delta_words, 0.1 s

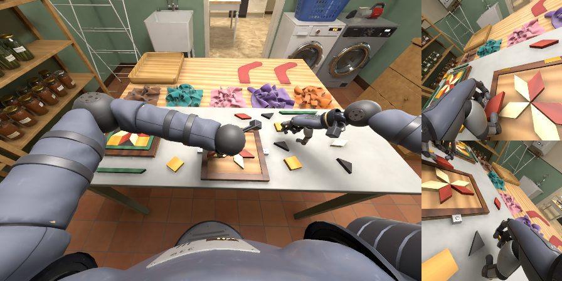R 333 463 360, -4 100 -3, -65 -1 76, 24, tips 16 20 107, 16 74 108, 6 43 74, -10 41 66, -21 39 60. L 11 450 297, 4 100 3, 50 1 -87, 18, tips 17 -23 107, 17 -68 108, 6 -44 63, -10 -42 56, -22 -41 51. Camera 506, 0 80 60, 100 0 0

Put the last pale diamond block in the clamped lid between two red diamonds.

R right 58 down 1 cw 1 tipright 1t500500500i500499500m500501500r500500500l500500500 L right 36 down 7 near 19 ccw 8 tipright 1 close 15t500495498i501508497m500500500r499499499l500499499
